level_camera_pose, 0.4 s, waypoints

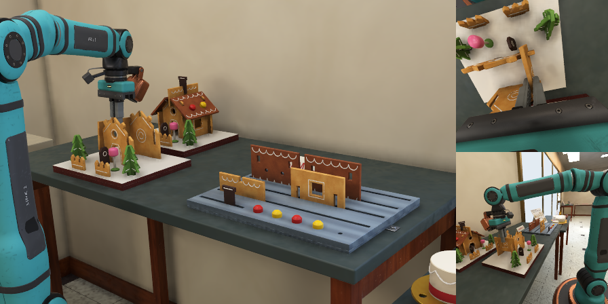R -335 361 1669, -5 100 -6, -76 0 65, 7. Camera 474, -1 27 96, 100 4 0
R416590667495600494424500565007

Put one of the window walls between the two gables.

R416591667497600497423500564008
